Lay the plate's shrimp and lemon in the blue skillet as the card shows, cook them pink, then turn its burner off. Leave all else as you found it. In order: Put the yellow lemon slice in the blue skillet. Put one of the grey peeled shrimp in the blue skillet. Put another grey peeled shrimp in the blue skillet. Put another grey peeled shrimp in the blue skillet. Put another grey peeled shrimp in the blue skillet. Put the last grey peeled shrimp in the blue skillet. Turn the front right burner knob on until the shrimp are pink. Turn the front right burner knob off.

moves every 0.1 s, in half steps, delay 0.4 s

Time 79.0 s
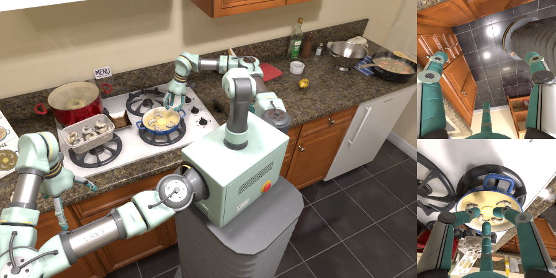C544 R461721539470595490512493401027t500478646i519511647m481511647e546664530 L395692380500600500574500567142t500582647i571459647m429459647e403660315

R631498548501504488500
R631498546501504488500
R631498546503506488500
R631498546504506486500
R629498546504504486500
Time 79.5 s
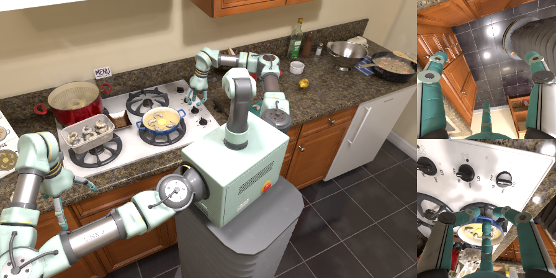C544 R488721549478597493508495400027t500478646i519511647m481511647e566662531 L395692380500600500574500567142t500582647i571459647m429459647e403660315

R629498546503504488500
R629498546503504488500
R631498546503506488500
R629498546503506488500
R629498546503504488500
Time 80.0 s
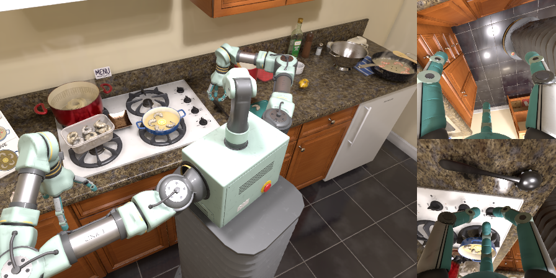C544 R515721558487599496504496400027t500478646i519511647m481511647e584660528 L395692380500600500574500567142t500582647i571459647m429459647e403660315

R629500546503504488500
R629506546503504488500
R628516544503504490500
R620534541503502492500
R606550537
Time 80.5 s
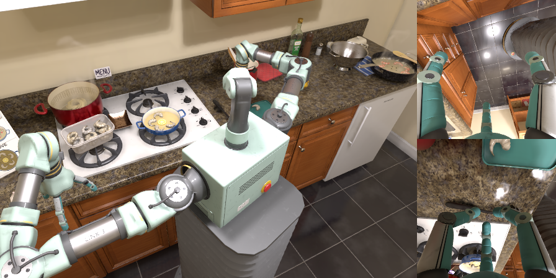C544 R542721568494600498501498400027t500478646i519511647m481511647e598660522 L395692380500600500574500567142t500582647i571459647m429459647e403660315

R581564528
R556568519
R531558508
R516544502
R504524498
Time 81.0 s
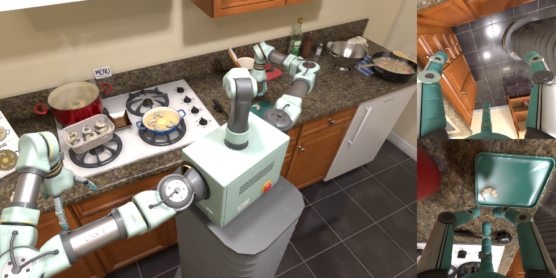C544 R567727577500600500499500400027t500478646i519511647m481511647e606662518 L395692380500600500574500567142t500582647i571459647m429459647e403660315

Re495498505
R500500498
hold
hold
hold
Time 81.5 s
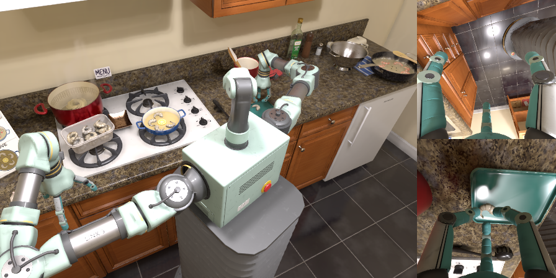C544 R573738579500600500499500400027t500478646i519511647m481511647e606666518 L395692380500600500574500567142t500582647i571459647m429459647e403660315

hold
hold
hold
R497496496
hold
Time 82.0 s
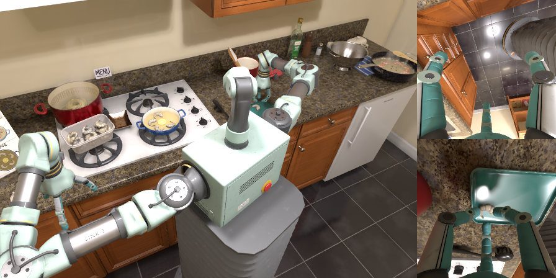C544 R573738579500600500499500400027t500478646i519511647m481511647e606665518 L395692380500600500574500567142t500582647i571459647m429459647e403660315

hold
hold
hold
R498516498502502500500t500497500i503501500m497502500
R498534496
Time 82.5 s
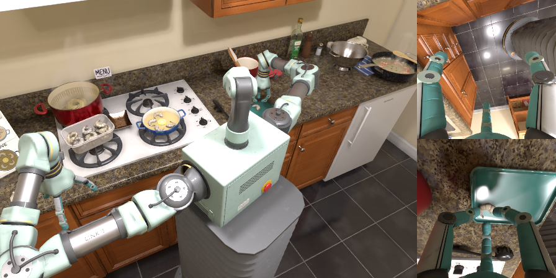C544 R573738579500600500499500400027t500478646i519511647m481511647e606665518 L395692380500600500574500567142t500582647i571459647m429459647e403660315

R498548496i502501500
R498548498
R498540498500502500500
R500530498
R500516498
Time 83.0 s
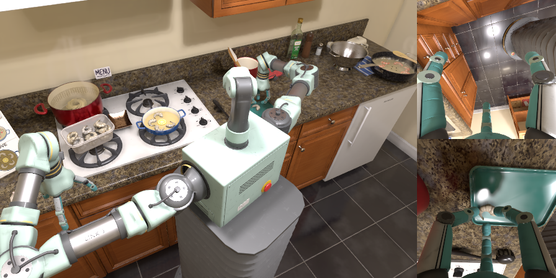C544 R572740579500600500498500400031t500476646i520512647m480512647e606666518 L395692380500600500574500567142t500582647i571459647m429459647e403660315

hold
hold
hold
Rt500503500i496498500m504498500
Rt500504500m505497500
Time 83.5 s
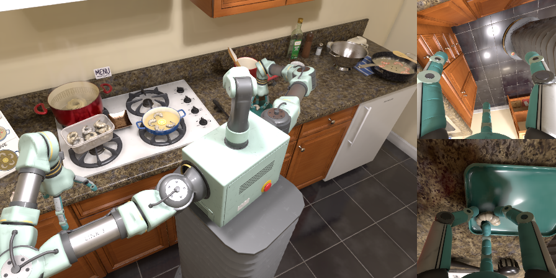C544 R572749579500600500497500400033t500475646i521512647m479512647e604669519 L395692380500600500574500567142t500582647i571459647m429459647e403660315

Rt500504500i495497500
Rt500504501i495497500m505497500
Rt500504501i499500500m501500500
Rt500505500
Rt500506499
